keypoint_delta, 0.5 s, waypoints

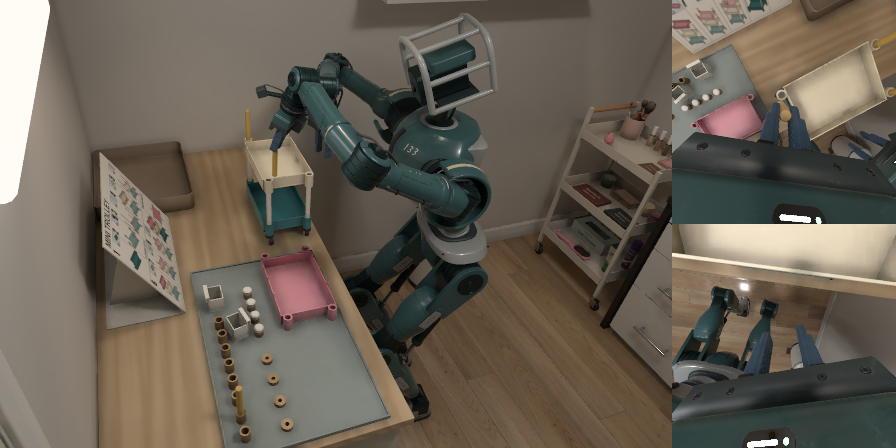R 14 826 1429, -1 100 0, -65 0 76, 34. L -113 699 1227, -33 94 12, 33 -1 94, 13. Base. Camera 1049, 4 61 79, 100 -7 0

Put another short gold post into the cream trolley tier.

R500500500 L489510503496499488504499512 B500500500
